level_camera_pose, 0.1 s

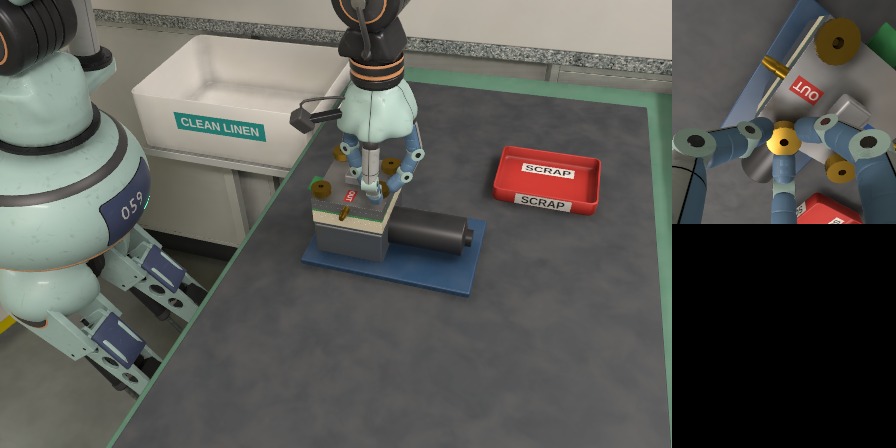R 28 466 608, 0 100 0, 25 0 97, 19, tips 0 -17 146, 15 9 146, -15 9 146. Base. Camera 603, -4 66 75, 100 6 0
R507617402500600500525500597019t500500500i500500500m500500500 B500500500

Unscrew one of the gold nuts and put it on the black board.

R507616402501600500477501597004t500517491i481486488m518490489
